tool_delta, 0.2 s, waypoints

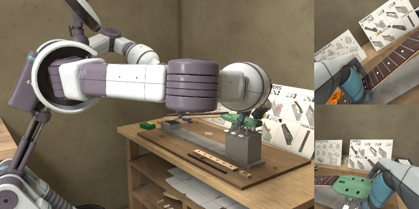R 351 368 1249, -29 82 50, 86 0 51, 44, tips 21 15 153, 21 102 155, 9 55 78. L 130 430 1611, 2 100 1, -86 2 -51, 29, tips 22 -24 153, 22 -91 155, 9 -56 78. Base. Camera 566, -1 23 97, 100 4 0

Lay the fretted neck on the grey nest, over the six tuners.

R498499500500499499485t501516498i502484499m500500500 L500500499500501499484t501485498i502515498m500500500 B500500500
